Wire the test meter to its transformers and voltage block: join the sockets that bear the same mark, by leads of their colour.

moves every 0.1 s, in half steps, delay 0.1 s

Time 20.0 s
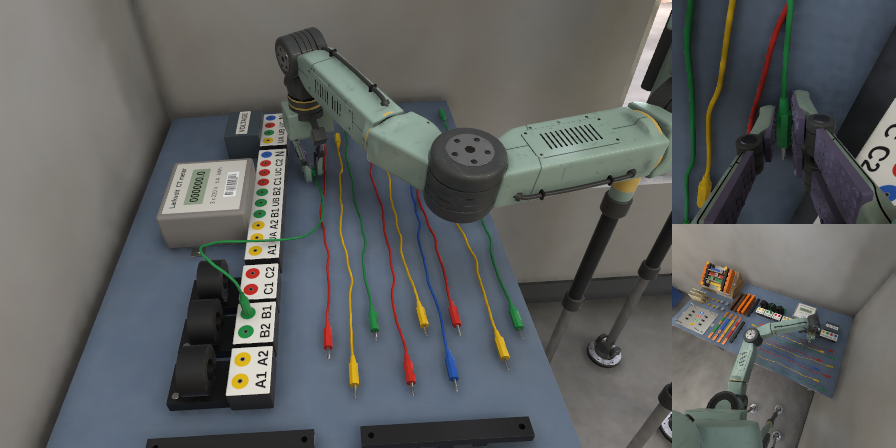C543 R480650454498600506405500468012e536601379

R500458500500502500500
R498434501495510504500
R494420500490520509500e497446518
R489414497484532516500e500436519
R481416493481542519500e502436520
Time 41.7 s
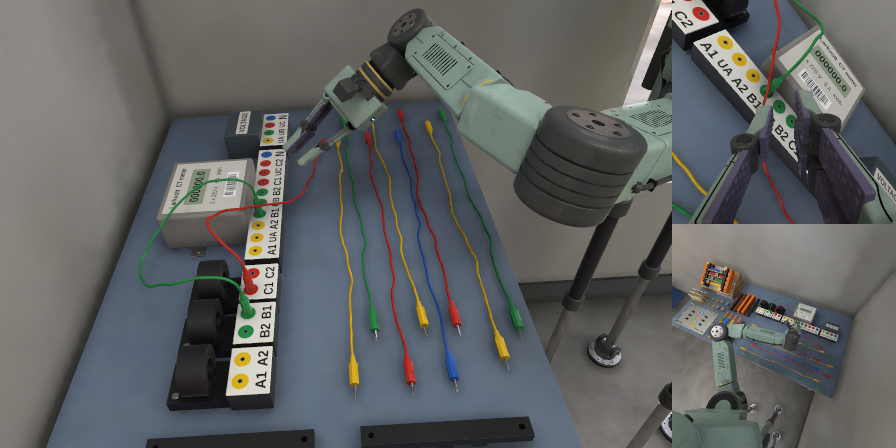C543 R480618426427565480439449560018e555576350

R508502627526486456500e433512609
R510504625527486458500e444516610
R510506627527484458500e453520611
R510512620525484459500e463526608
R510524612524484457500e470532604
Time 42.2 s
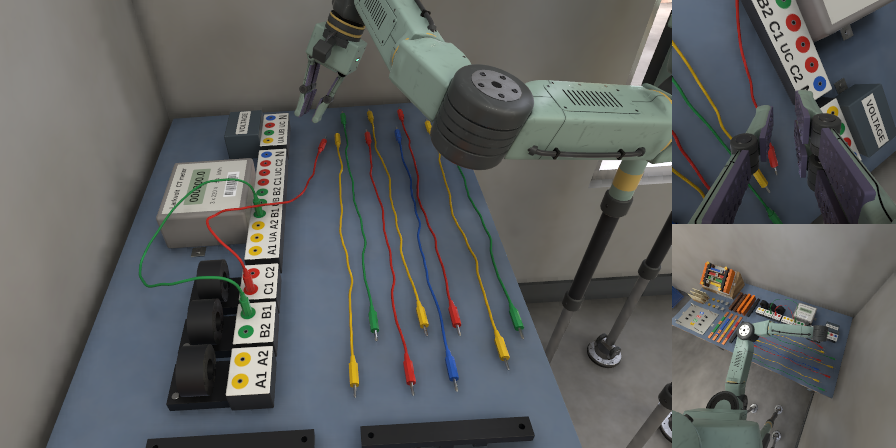C543 R483619463465593492412470538018e536581386

R506548580521486460500e480542576
R503570549518488463500e485552547
R498576520516490470500e490554522
R497568505511490476500e495548506
R497554499507494483500
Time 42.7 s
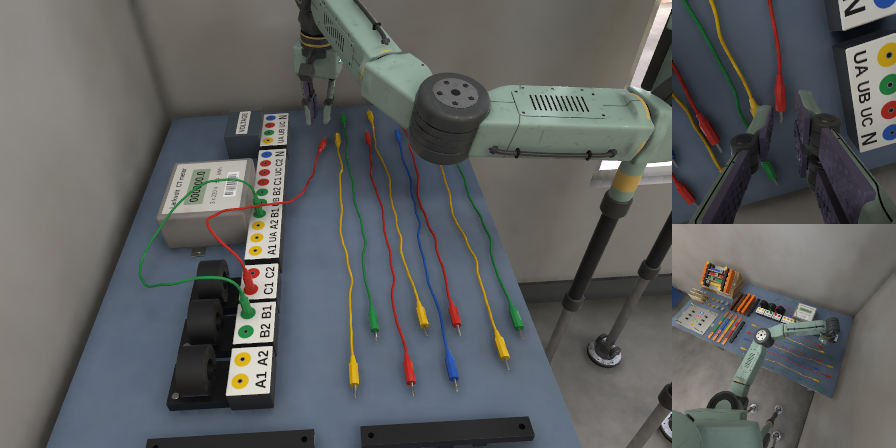C543 R484634476495600504403494525018e533591398

R499540498506498492500
R499522498501498497500
R499506498
R500500500500500500500
hold
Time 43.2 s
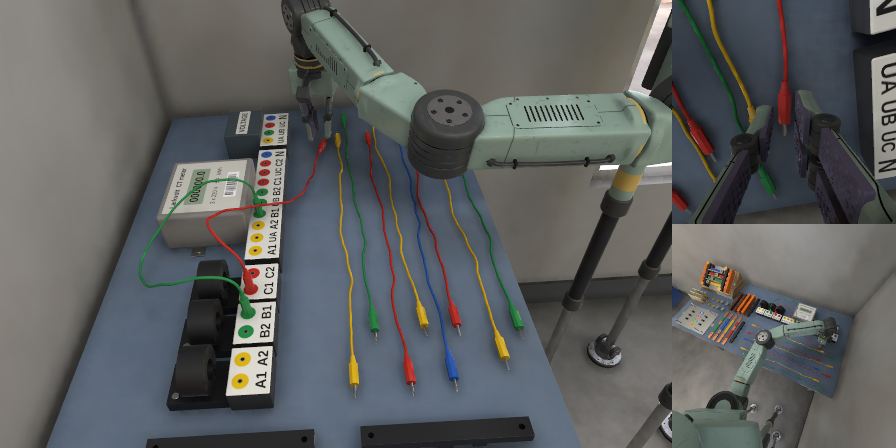C543 R484641476501600507403500523018e532598398

R499504498
R499522498
R499540498
R497540499500502500500
R498528501
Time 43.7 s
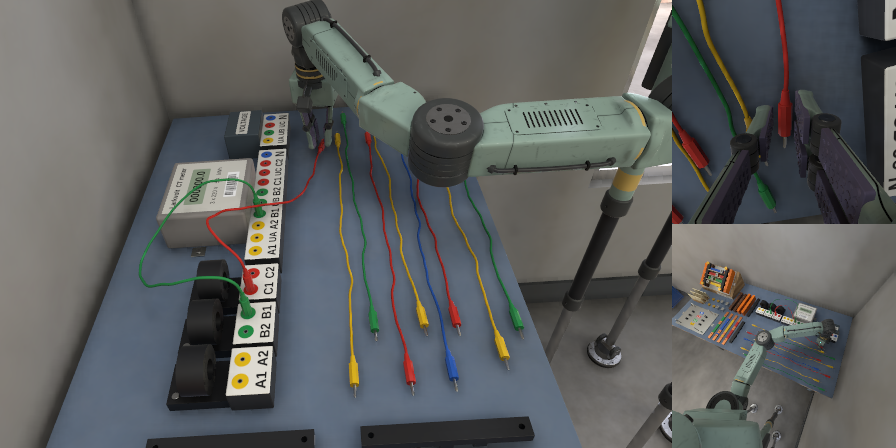C543 R483647475502600507403500523018e532600397

R500514500
R500508500500500500482
R500502500
hold
hold
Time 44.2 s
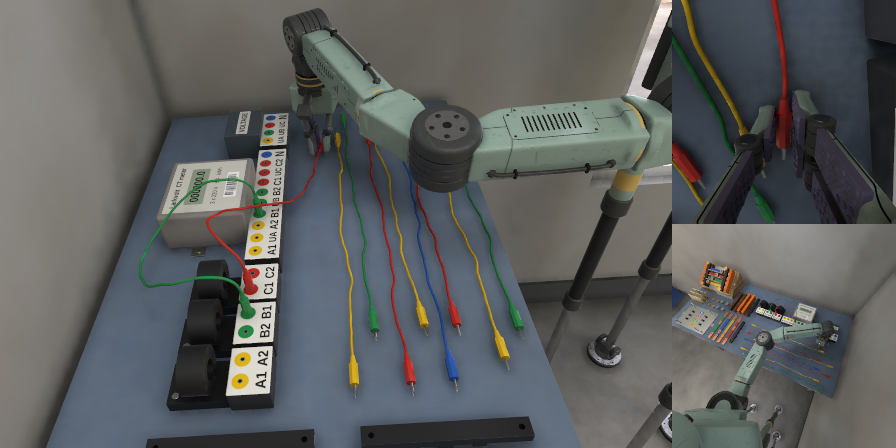C543 R483650475501600507403500524013e532603397

hold
hold
hold
hold
hold
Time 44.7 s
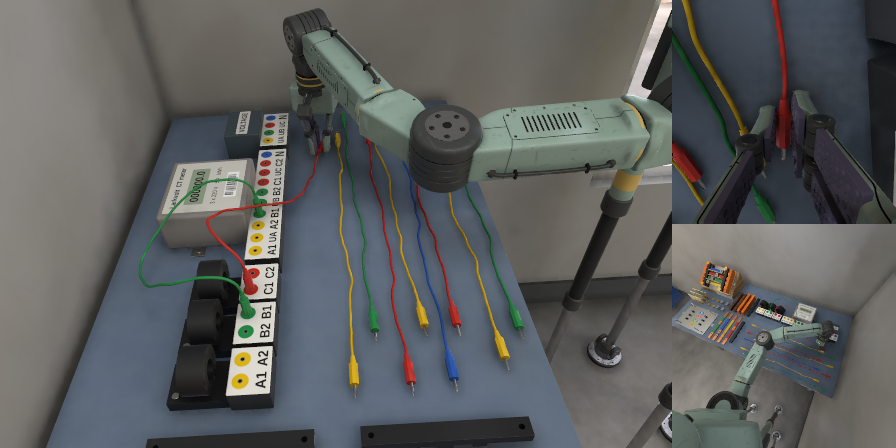C543 R483650475502600507403500524012e532603397

hold
R500496500
R500478500e500482500
R500454500499502503500e499468503
R498432501493512511500e499454511
R494416500487524519500e502442512
R484400497483532526500e505430515
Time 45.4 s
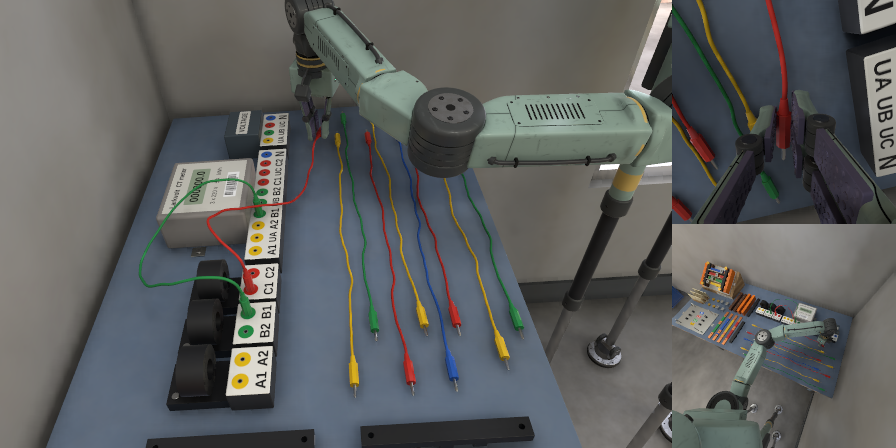C543 R483638475497600504405496530012e532597398

R472392490482536531500e507426510
R460394481480540531500e512428505
R450404474479542532500e512438498
R442412468478542530500e515446493
R439418467477542528500e515452489
